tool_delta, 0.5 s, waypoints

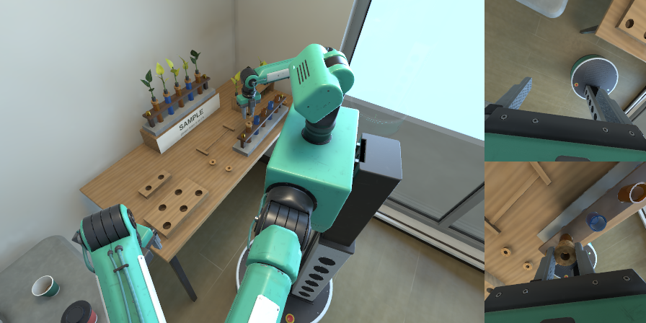R 31 807 1032, -1 100 0, 89 1 45, 32. L -239 630 212, 0 100 0, 35 0 94, 110. Base. Camera 1852, 0 75 66, 100 0 0

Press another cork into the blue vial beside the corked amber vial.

R521568524499500500468 L500500500500500500500 B500500500
